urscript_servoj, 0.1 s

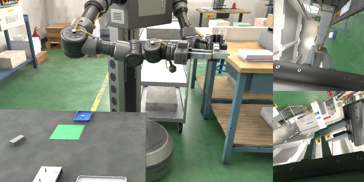R joints 43 54 -68 111 17 -14 67, 635 -218 235, 85 53 0, -53 84 15, 16. L joints 35 -13 -24 75 -32 -17 104, 649 -187 236, 54 -84 0, 0 0 -100, 19. Torso joints 754. Camera 1082 -988 468, -67 62 -41, 68 74 0
servoj([0.7556, 0.9444, -1.1917, 1.9313, 0.3006, -0.2520, 1.1729]) # right
rq_move(217) # right
servoj([0.6088, -0.2306, -0.4231, 1.3122, -0.5560, -0.2966, 1.8208]) # left
rq_move(210) # left
set_torso([0.754])

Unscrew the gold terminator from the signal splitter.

servoj([0.7078, 0.9330, -1.1152, 1.9313, 0.2552, -0.2410, 1.6563]) # right
servoj([0.6083, -0.2303, -0.4232, 1.3134, -0.5558, -0.2966, 1.8207]) # left
rq_move(255) # left
